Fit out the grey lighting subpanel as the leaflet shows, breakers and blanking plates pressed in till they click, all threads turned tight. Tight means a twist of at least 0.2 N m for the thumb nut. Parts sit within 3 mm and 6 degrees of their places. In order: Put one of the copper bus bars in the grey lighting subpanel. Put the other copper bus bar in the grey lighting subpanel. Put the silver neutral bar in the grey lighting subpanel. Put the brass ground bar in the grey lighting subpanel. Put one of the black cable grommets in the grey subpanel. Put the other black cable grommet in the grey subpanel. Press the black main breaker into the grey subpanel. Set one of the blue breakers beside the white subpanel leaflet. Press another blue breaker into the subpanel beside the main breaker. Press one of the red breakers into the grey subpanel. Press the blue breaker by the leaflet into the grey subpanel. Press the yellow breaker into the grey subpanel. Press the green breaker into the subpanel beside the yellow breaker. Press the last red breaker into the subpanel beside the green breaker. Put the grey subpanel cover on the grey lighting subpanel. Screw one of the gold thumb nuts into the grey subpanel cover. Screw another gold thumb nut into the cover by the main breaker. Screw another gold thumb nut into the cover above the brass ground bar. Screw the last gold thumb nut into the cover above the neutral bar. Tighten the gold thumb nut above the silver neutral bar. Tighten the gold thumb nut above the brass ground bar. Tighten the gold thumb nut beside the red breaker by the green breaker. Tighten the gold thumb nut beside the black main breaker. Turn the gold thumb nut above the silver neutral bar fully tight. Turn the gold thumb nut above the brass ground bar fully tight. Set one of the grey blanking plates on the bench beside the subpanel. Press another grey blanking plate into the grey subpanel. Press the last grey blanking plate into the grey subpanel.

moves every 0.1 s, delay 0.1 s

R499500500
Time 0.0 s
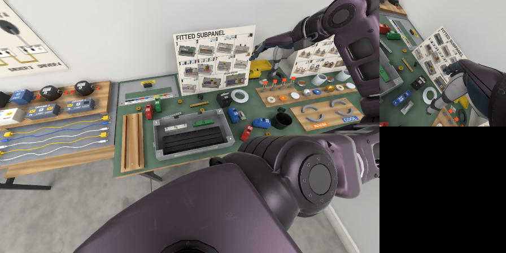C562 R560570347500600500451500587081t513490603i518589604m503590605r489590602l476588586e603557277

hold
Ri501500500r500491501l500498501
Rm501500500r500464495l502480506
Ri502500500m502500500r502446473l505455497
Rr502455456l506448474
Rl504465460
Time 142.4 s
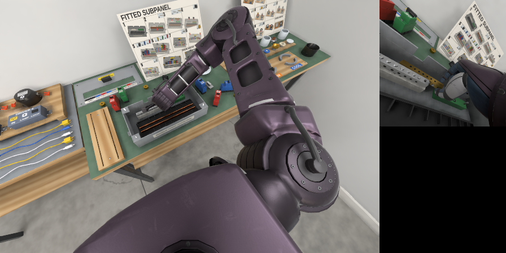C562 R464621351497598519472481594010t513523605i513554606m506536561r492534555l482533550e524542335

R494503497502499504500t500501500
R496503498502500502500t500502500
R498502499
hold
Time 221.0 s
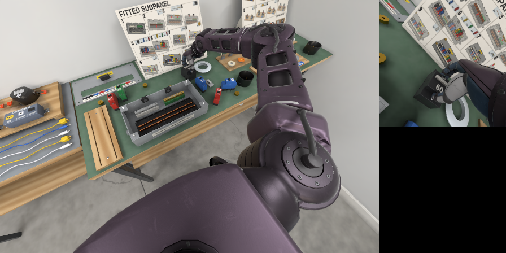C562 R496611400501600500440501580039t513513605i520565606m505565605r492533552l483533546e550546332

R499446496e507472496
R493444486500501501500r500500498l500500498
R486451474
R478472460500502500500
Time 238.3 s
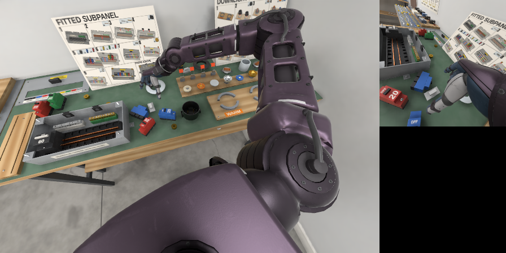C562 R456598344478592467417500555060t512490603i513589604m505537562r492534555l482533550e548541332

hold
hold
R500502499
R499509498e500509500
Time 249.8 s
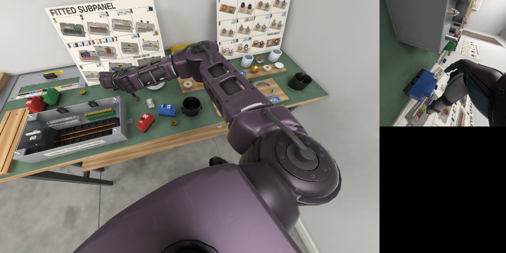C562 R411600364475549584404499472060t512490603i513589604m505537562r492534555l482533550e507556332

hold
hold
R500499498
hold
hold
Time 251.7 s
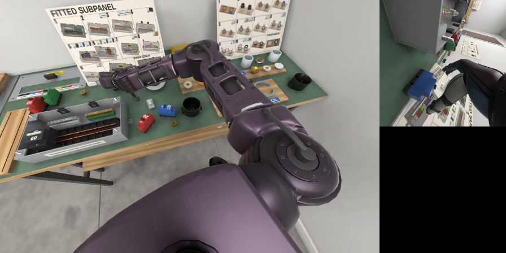C562 R414600362478554582403499474079t513493604i520585605m505585605r492534555l482533550e511553332

R546494475478509495500t500506500i500496500m500495500
R550494473476510495500i500501500
R551495473474510495500t500506501i500499500m500497500
R551495472473510496500t500503500m500498500e542479501
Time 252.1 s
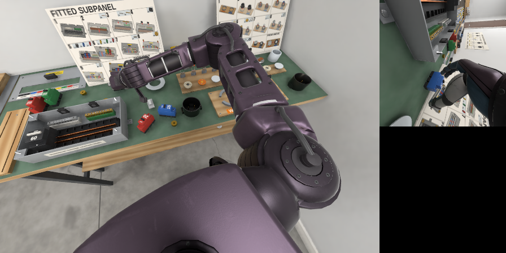C562 R433599352490577563401499486064t513501604i520577606m505577605r492534555l482533550e526545335

R551495472474510497500t500506500i500498500m500497500e543483498
R551495472474510498500t500499500i500501500m500499500e546486495
R551496473473510498500t500499500i500499500
R550496474474510499500
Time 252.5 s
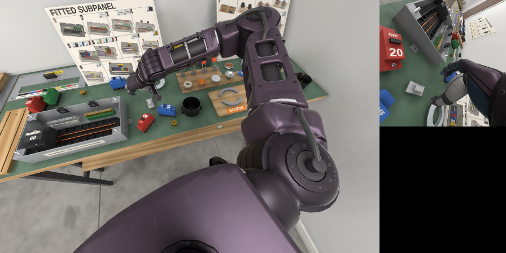C562 R453597340499594533400499500058t513505605i520576606m505574605r492534555l482533550e544539333

R547497475476509500500
R537497480481507501500
R525498486486505501500
R512499492492503500500
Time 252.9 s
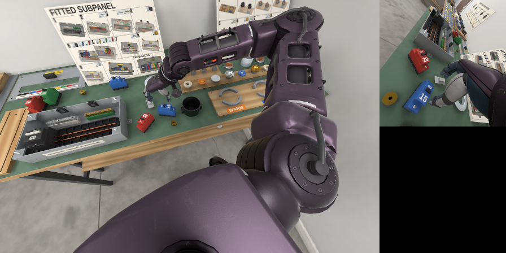C562 R470596331500600505401499512058t513504605i519574606m505574605r492534555l482533550e559540328

R504500497
hold
hold
hold
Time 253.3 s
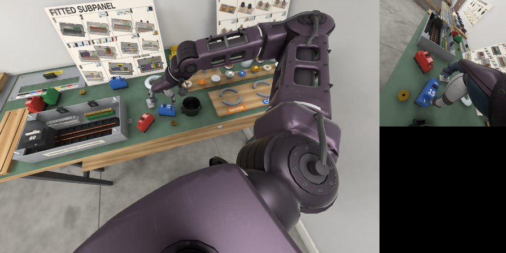C562 R472596330500600500401500513058t513504605i519574606m505574605r492534555l482533550e561540328

R500511500
R501522501
R501526501
R500520500
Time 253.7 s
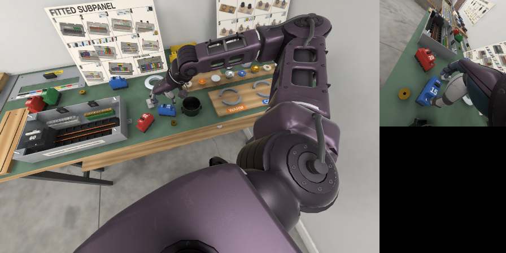C562 R473601330500600500401500513058t513504605i519574606m505574605r492534555l482533550e560543328

R499511498
hold
hold
R500501499
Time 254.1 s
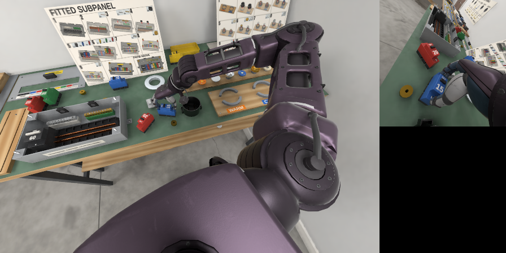C562 R472605330500600500401500513058t513504605i519574606m505574605r492534555l482533550e560545328

Ri501501500
Rt500511500i501489500m500488501
hold
Rt500511500i500489500m500488500
Rt500499500i499494500m500494500
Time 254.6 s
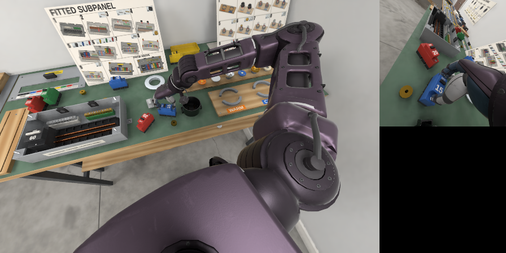C562 R472605330499600500401499513042t512511605i520565606m505566606r492534555l482533550e560545328

Rt500499500i499499500m500499500
Rt501505499i499496499m500498499r500500499
Rt501512499i499495499m500496499r500500498l500500498
Rt501515498i499493499m500495499r500500497l501500498
Rm500494499
Rt501514498i500491499m500493499r500500498l501500498
R500497499r500500498
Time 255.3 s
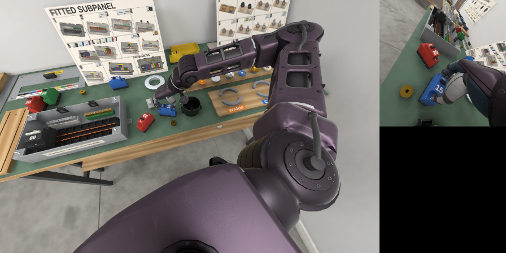C562 R472605330500600500401500513040t512512605i520564605m505564605r492533553l483533548e560545328

R500489500r500500498l500500498
R497478503500505500500e501487499
R493471507500512500500t501514498r500500498l500500498
R489470511500518500500
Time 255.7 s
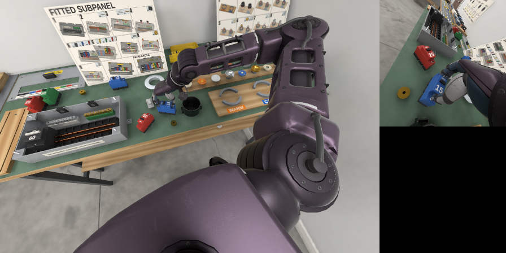C562 R472598332500600500402500521040t512512605i521564606m505564606r492533551l482533546e560541328

R487473515501523500500
R487478516501523500500r500501498l500501499
R489483514500520500500
R492488509500513500500
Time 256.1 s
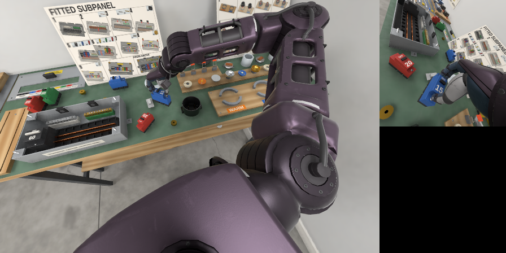C562 R467589338500600500413500549040t512512605i521564606m505564606r492534548l482534544e555537330

hold
R499498500501502500500
Rr500501499l500501499
hold
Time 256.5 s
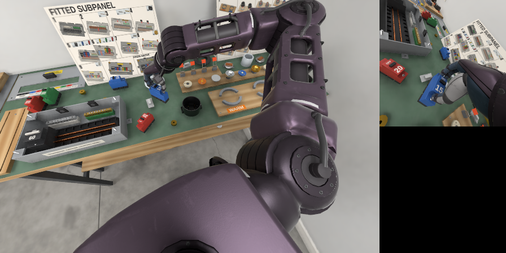C562 R466588339500600500416500554040t512512605i521564606m505564606r492534548l482534544e553536330

hold
R499494498e500493500
R500486498e500484500
R500478499r499501499e501477500
R500476499e501476500
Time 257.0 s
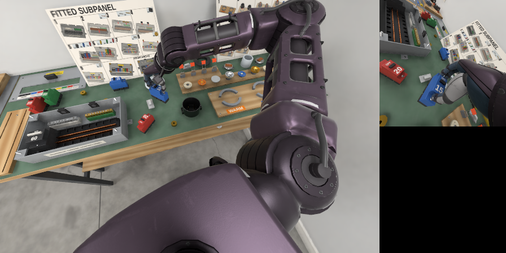C562 R466588339500600500416500554040t512512605i521564606m505564606r492535547l482535543e553535330

R499477499e500478500
R499484499e500485500
Re501494500
R500498499
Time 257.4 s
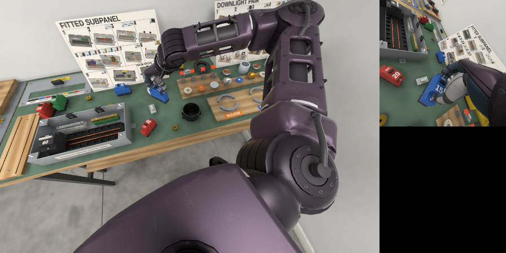C562 R466589339500600500416500554040t512512605i521564606m505564606r491536547l482535543e553536330

hold
hold
hold
B500500502
B499503510
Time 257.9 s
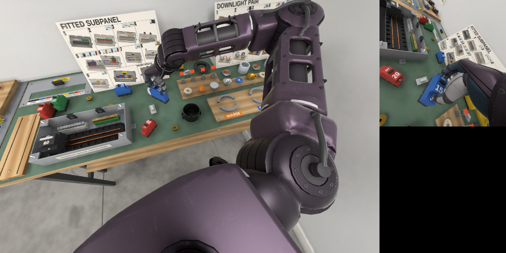C562 R466589339500600500416500554040t512512605i521564606m505564606r491536547l482535543e553537330

B498506523
B497510538
B496513551
R498499498 B495516561
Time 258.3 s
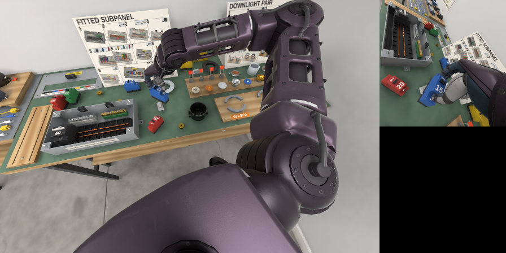C562 R466589339500600500416500554040t512512605i521564606m505564606r491536547l482535543e553537330

B494518569
B493519574
B493519576
B493519575
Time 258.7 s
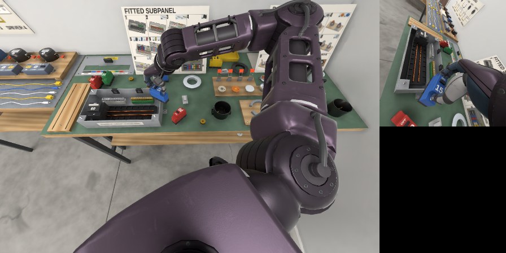C562 R466589339500600500416500554040t512512605i521564606m505564606r491536547l482535543e553537330

B494518570
B495516562
B496513551
B497510539
